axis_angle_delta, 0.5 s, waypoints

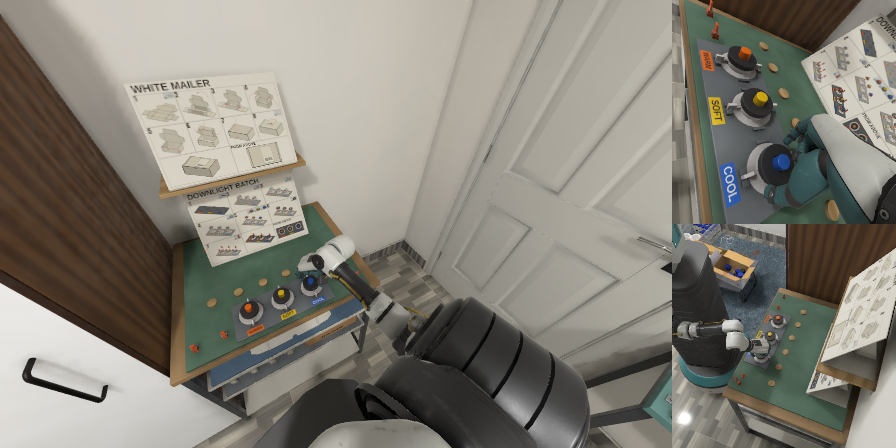R 455 -308 57, 0 0 -100, 87 49 0, 43, tips 15 7 124, 15 86 125, 7 43 74, -10 41 66, -22 39 60. Base. Head -43 42. Camera 53 -63 753, 54 -50 -67, -68 -73 0

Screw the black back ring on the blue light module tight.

position: -0.1 -0.1 0.0; rotation: 0.79 0.29 0.53 0.1; gripper: 4.2; thumb: 0.1 0.0 0.0; index: 0.0 0.0 0.0; middle: 0.0 0.0 -0.1; ring: 0.0 0.0 -0.1; little: 0.1 0.0 -0.1
base: 0.0 0.0 0.0
